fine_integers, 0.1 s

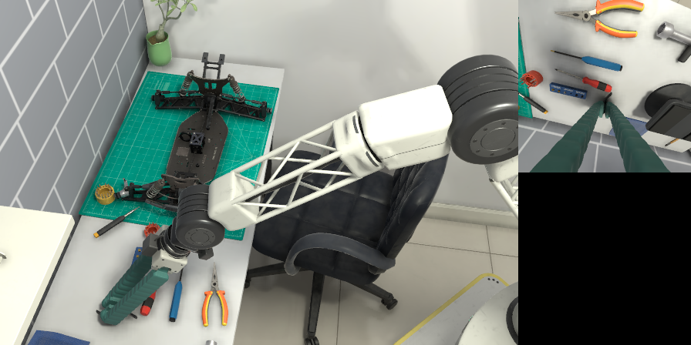R 674 900 780, 30 45 -84, -83 55 0, 3. Camera 10 990 1958, 52 -39 -76, -59 -80 1
67359,90043,77982,-12373,22970,3656,318

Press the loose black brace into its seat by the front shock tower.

67367,90071,77938,-12371,22959,3651,0
